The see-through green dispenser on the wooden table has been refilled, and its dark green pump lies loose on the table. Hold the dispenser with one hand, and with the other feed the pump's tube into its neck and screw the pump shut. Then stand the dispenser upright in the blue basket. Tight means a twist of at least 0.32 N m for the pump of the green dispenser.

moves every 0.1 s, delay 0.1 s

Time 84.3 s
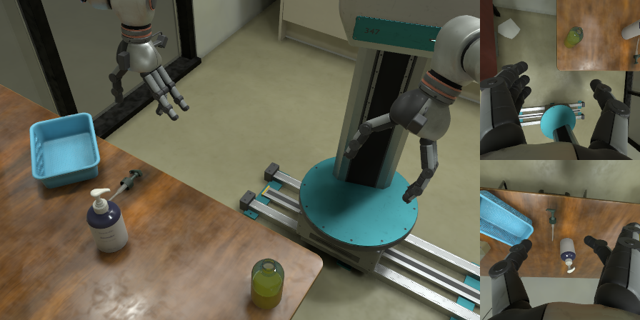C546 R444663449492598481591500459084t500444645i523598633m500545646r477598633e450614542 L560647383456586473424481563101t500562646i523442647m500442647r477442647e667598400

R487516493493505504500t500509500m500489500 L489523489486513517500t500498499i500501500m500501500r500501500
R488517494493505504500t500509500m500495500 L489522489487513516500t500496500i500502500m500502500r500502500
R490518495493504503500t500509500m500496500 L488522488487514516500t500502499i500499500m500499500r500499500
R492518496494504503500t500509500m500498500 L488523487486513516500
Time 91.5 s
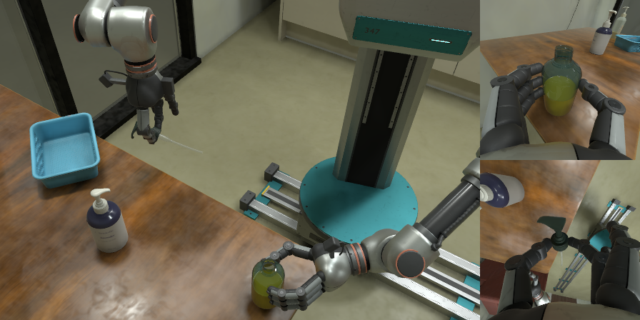C546 R455667431503600493510506599022t500479645i523578645m500519646r477578645e449608519 L516701364403517483483500599053t500538644i523466646m500466646r477467647e629641409

R516489479499465507500
R516489479499465506500e505489480
R517490479499465506500e506487480
R517489479499466507500
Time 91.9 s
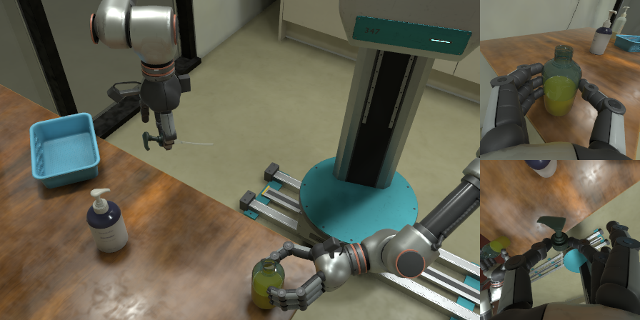C546 R462662421496600492456506590022t500479645i523578645m500519646r477578645e451604509 L516701364403517483483500599053t500538644i523466646m500466646r477467647e629641409

R517489479498466507500
R520489476495467506500
R523489473491468505500
R527490469487470504500
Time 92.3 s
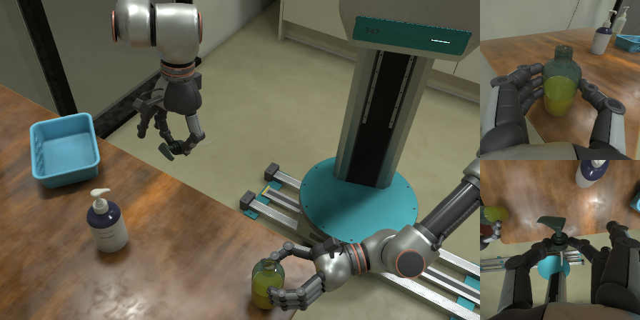C546 R471657411492598483417503556022t500479645i523578645m500519646r477578645e454601501 L516701364403517483483500599053t500538644i523466646m500466646r477467647e629641409

R531490465483473503500
R532490464480474502500
R532490463479474502500e501505495
R532490463479473502500e502505492
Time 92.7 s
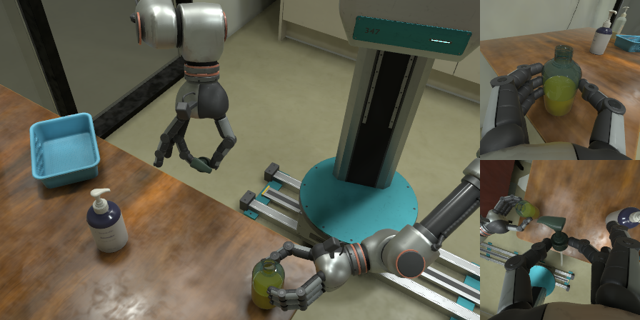C546 R485653395500590457401507514022t500479645i523578645m500519646r477578645e455602498 L516701364403517483483500599053t500538644i523466646m500466646r477467647e629641409

R532490463480474502500e502511489
R530493464480476500500e501517490
R528497467480478499500
R525504472480482497500
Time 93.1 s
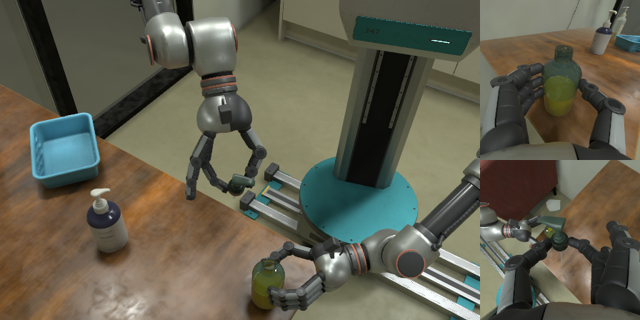C546 R500649378520574436404503474022t500479645i523578645m500519646r477578645e456606493 L516701364403517483483500599053t500538644i523466646m500466646r477467647e629641409

R522511477481487494500
R520514481482490492500
R517515484484492492500
R512512488488495493500
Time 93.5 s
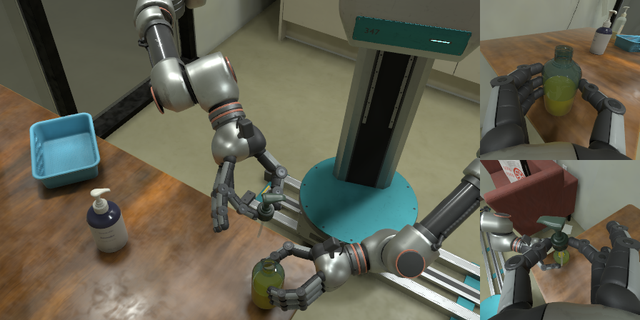C546 R511652368539553424411500454022t500479645i523578645m500519646r477578645e457619489 L516701364403518483483500599053t500538644i523466646m500466646r477467647e629641409

R507508492492497495500
hold
R500501499498500499500
R500500500
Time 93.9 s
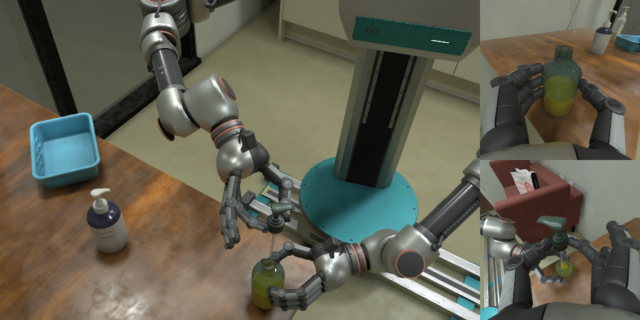C546 R513655365545543422413500450022t500479645i523578645m500519646r477578645e458630488 L516701364403517483483500599053t500538644i523466646m500466646r477467647e629641409

hold
hold
R499501499
R499503497
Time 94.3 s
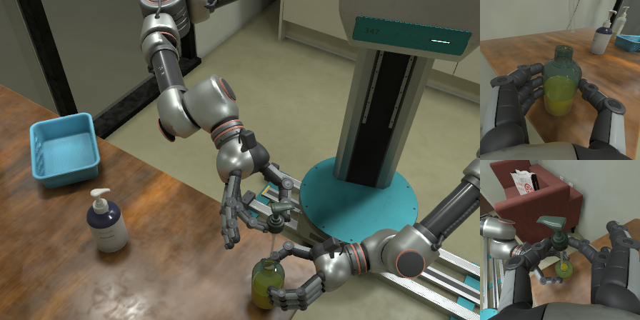C546 R513655365545542421413500450022t500479645i523578645m500519646r477578645e458630489 L516701364403517483483500599053t500538644i523466646m500466646r477467647e629641409

R500505495
R500508495
R500511496
R499514498
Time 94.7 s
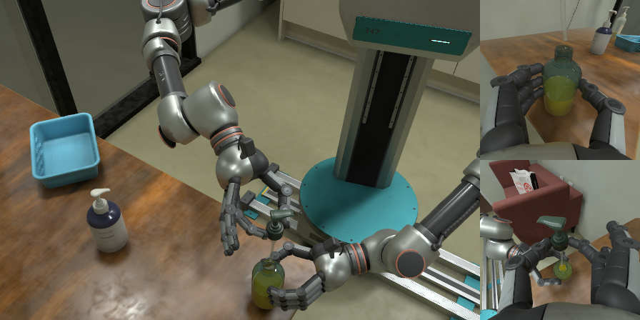C546 R513658363545542421413500450022t500479645i523578645m500519646r477578645e459632487 L516701364403517483483500599053t500538644i523466646m500466646r477467647e629641409

R499518500
R500520502
R501521503
R501521503
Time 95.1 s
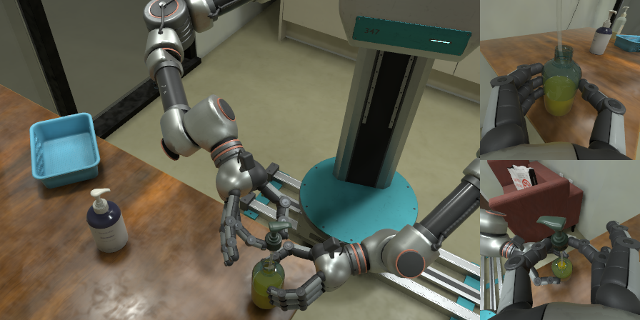C546 R513666363545542421413500450022t500479645i523578645m500519646r477578645e459637488 L516701364403517483483500599053t500538644i523466646m500466646r477467647e629641409

R500521503
R500519502
R500514502
R500509501
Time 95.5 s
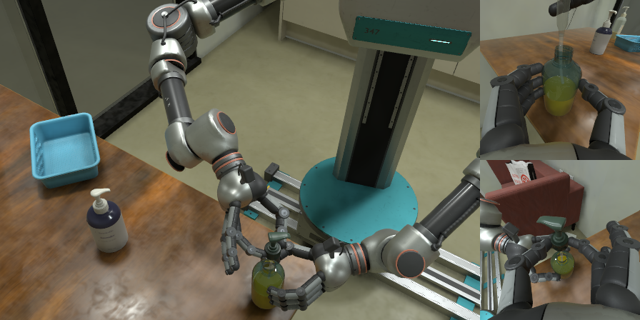C546 R513675364545542421413500450022t500479645i523578645m500519646r477578645e460643489 L516701364403517483483500599053t500538644i523466646m500466646r477467647e629641409

hold
hold
hold
R500501501
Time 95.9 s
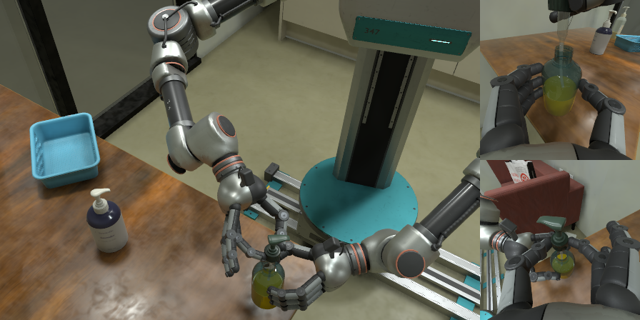C546 R513676365545542421413500450022t500479645i523578645m500519646r477578645e461645489 L516701364403517483483500599053t500538644i523466646m500466646r477467647e629641409

R499502502
R498504502
R498505501
R499505501
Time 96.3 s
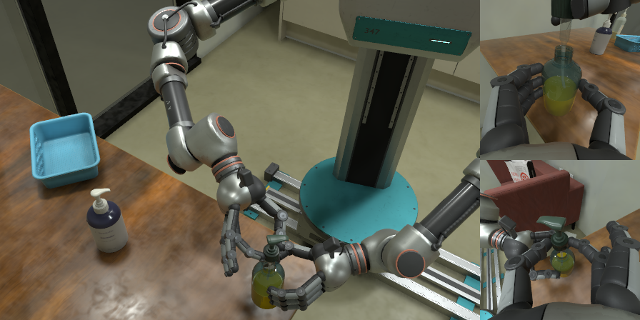C546 R513678365545542421413500450022t500479645i523578645m500519646r477578645e461645490 L516701364403517483483500599053t500538644i523466646m500466646r477467647e629641409

R500505501
R500505500e500500500
R499505500
R499506500
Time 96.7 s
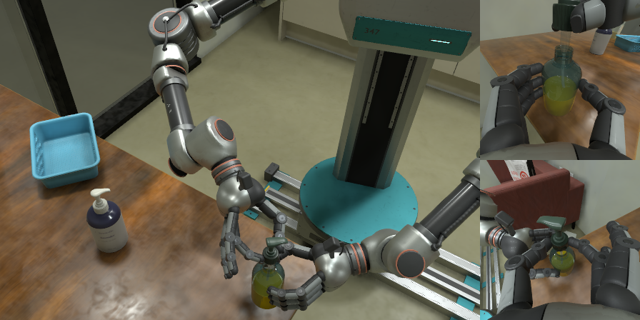C546 R513680365545542421413500450022t500479645i523578645m500519646r477578645e461646490 L516701364403517483483500599053t500538644i523466646m500466646r477467647e629641409

R500507500
R501506500t500512496m500482494
R500505500
R500505500
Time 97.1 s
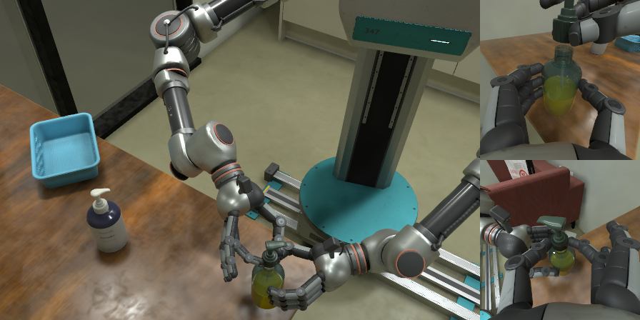C546 R512682366545542421413500450022t500479645i523578645m500519646r477578645e461648490 L516701364403517483483500599053t500538644i523466646m500466646r477467647e629641409

R500505500
R500505500t500511496m500484494
R500506500
R500506500t500510496m500485494
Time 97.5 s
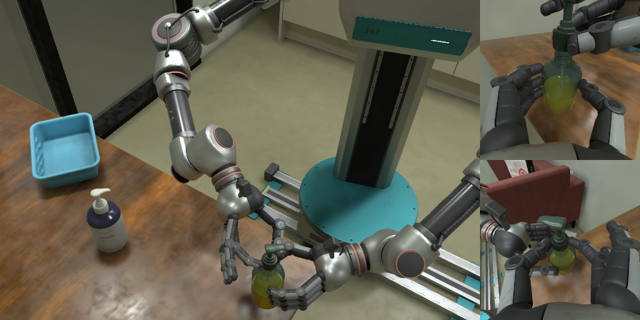C546 R512685366545542421413500450023t500479645i523578645m500519647r477578645e462650491 L516701364403517483483500599053t500538644i523466646m500466646r477467647e629641409

R500506500
R500505500
R500505500t500511496m500483494
R500506500t500512496m500481493
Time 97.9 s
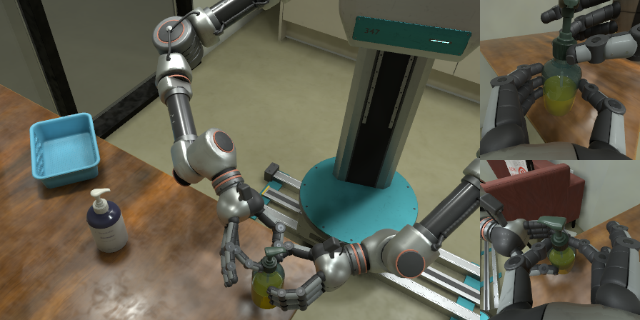C546 R512687366545542421413500450023t500479644i523578645m500520646r477578645e463652491 L516701364403517483483500599053t500538644i523466646m500466646r477467647e629641409

R500506500t500513495m500480492
R500500500
hold
hold
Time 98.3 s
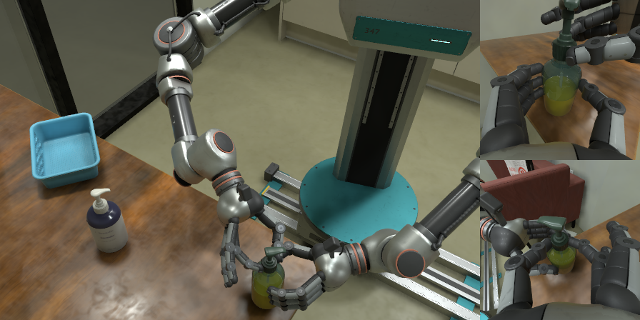C546 R512687366545542421413500450022t500479644i523578645m500519646r477578645e463653491 L516701364403517483483500599053t500538644i523466646m500466646r477467647e629641409

hold
hold
hold
Rt500512496m500481493
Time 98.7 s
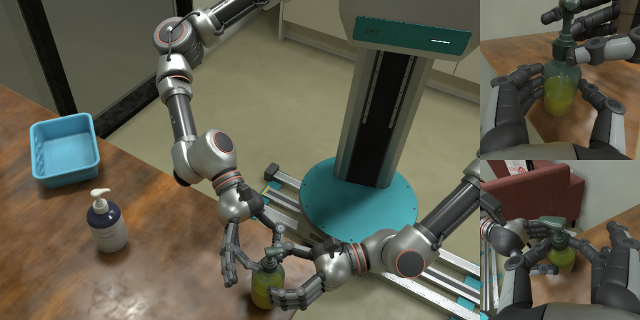C546 R513687366545542421413500450022t500479644i523578645m500519646r477578645e463652491 L516701364403517483483500599053t500538644i523466646m500466646r477467647e629641409

Rt500506498m500491497
Rt500499500m500500501
Rm500501500
Rt500498500m500501500
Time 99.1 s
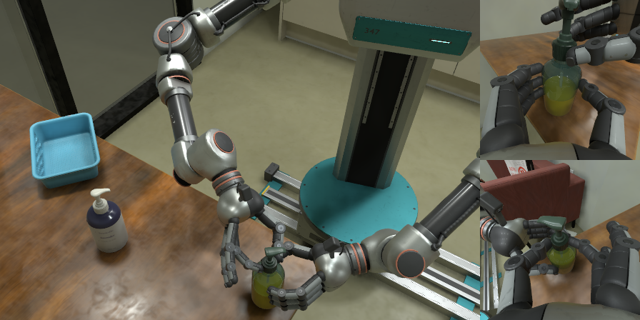C546 R513687366545542421413500450025t500478644i523578645m500521647r477578645e463652491 L516701364403517483483500599053t500538644i523466646m500466646r477467647e629641409

Rt500498500m500502499
Rt500497500m500503500
Rt500492500i500511494m500508500r500511494
Rt500493500i500517491m500507500r500517491
Ri500515491m500505500r500515491
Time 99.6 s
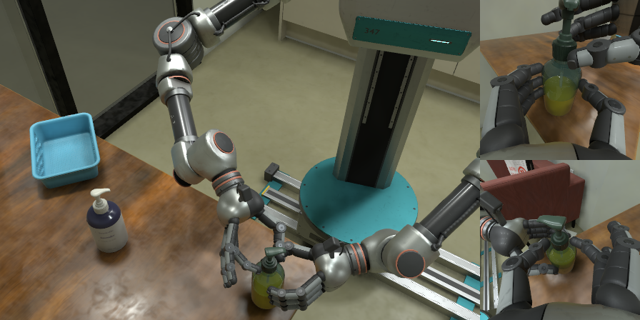C546 R513688366545542421413500450034t500473645i523582643m500526647r477582643e463652491 L516701364403517483483500599053t500538644i523466646m500466646r477467647e629641409

Ri500513491r500513491
Ri500509493r500509493
Ri500508494r500508494
Ri500505496r500505496
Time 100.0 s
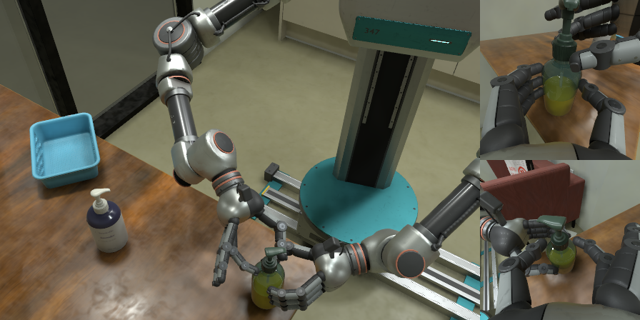C546 R513688366545542421413500450041t500469645i523599632m500529647r477599632e463652491 L516701364403517483483500599053t500538644i523466646m500466646r477467647e629641409

hold
R500500499503500501500
R501499499506500503500
R502497498512499507500
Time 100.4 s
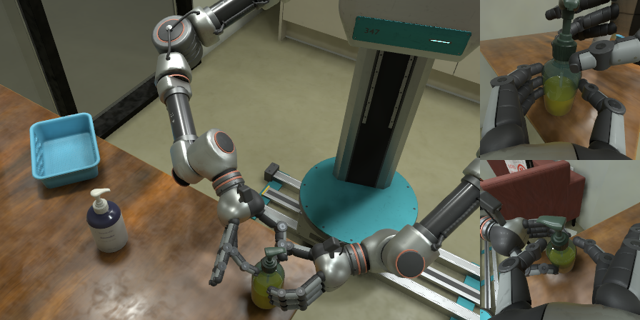C546 R513688365545545423413501450042t500469645i523602630m500529647r477602630e463651490 L516701364403518483483500599053t500538644i523466646m500466646r477467647e629641409

R502497498519499511500
R500496497523498514500
R499496497525497516500
R500497497526495517500
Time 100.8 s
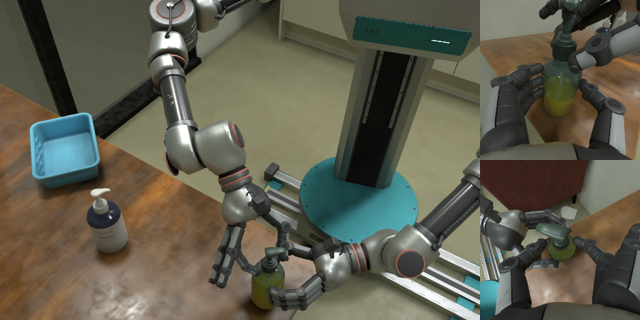C546 R513687365536571440414500448042t500469645i523602630m500529647r477602630e463632479 L516701364403517483483500599053t500538644i523466646m500466646r477467647e629641409

R501497496525493517500
R503497496523490517500
R504498497521487517500
R504498497519484517500
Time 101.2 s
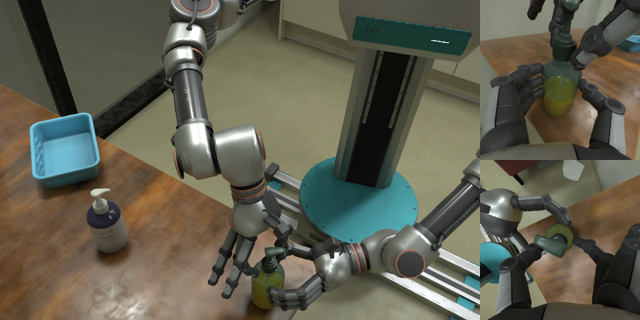C546 R513686364519594473422498438042t500469645i523602630m500529647r477602630e476619461 L516701364403517483483500599053t500538644i523466646m500466646r477467647e629641409

R504499497517481516500
R504501498513475513500
R504501499508467509500m500499500
R502501500504469504500t500505500m500495500
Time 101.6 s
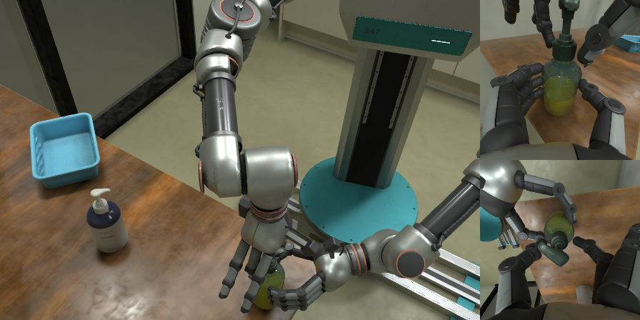C546 R513686364502600498447499415042t500469645i523602630m500529647r477602630e495616447 L516701364403517483483500599053t500538644i523466646m500466646r477467647e629641409

R501501500501477501500t500510500
R501501500500486500500t500506500m500495500
Rt500504500m500495500
Rm500498500
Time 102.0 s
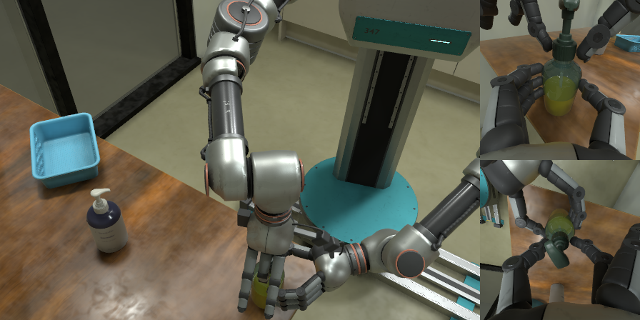C546 R513686364500600500475500403030t500476645i523602630m500524647r477602630e499617445 L516701364403517483483500599053t500538644i523466646m500466646r477467647e629641409

Rt500507499i500499501m500489497r500499501
Rt500502500i500500499m500497500r500500499
Rt500505499i500499500m500491498r500499500
R500500500500505500500t500510496i500497502m500482493r500497502
